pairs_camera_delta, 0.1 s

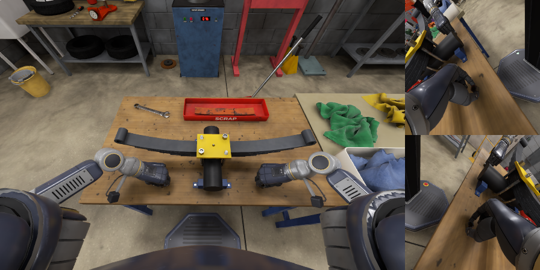R 245 204 618, 0 56 83, -99 -8 5, 6, tips 15 31 124, 16 59 125, 7 43 72, -10 40 63, -21 39 57. L -168 202 621, 0 56 83, -100 -1 0, 5, tips 15 -33 124, 15 -63 125, 6 -44 74, -10 -40 65, -21 -39 59. Base. Head 0 56. Camera 644, 0 -56 -83

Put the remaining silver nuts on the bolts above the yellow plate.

R: position x=+0 y=+0 z=+0 grip=-6 thumb thumb_x=+1 thumb_y=+12 thumb_z=-4 index index_x=+2 index_y=-10 index_z=-3 middle middle_x=+0 middle_y=+0 middle_z=-3 ring ring_x=+0 ring_y=+0 ring_z=-2 little little_x=+1 little_y=+0 little_z=-2 | L: position x=+0 y=+0 z=+0 grip=-5 thumb thumb_x=+1 thumb_y=-11 thumb_z=-4 index index_x=+2 index_y=+10 index_z=-3 middle middle_x=+0 middle_y=+0 middle_z=-3 ring ring_x=+0 ring_y=+0 ring_z=-3 little little_x=+1 little_y=+0 little_z=-3 | base forward=+0 left=+0 turn_left=+0.0
